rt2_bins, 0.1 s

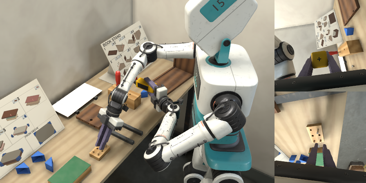R 566 93 876, 34 35 -87, -70 71 1, 19. L 363 -224 1019, 51 -86 -1, -1 0 -100, 42. Base. Camera 322 1110 1947, 6 -80 -59, -100 -7 0

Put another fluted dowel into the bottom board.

0 128 128 128 128 128 129 217 128 128 128 128 128 128 192 128 128 128
